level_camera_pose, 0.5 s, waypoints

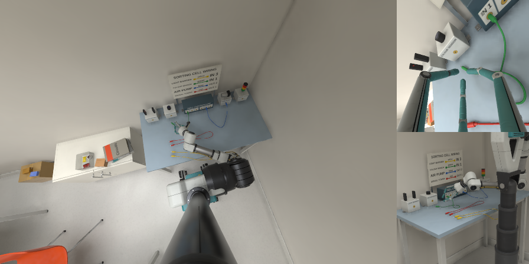R -205 1104 494, -50 62 61, 39 79 -48, 23, tips 0 -18 200, 16 9 200, -16 9 200. Base. Camera 1179, 0 93 36, 100 0 0
R449776373450562561539579452023t500500500i500500500m500500500 B500500500

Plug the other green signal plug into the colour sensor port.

R451779373442564550548577458024i500501500m500501500
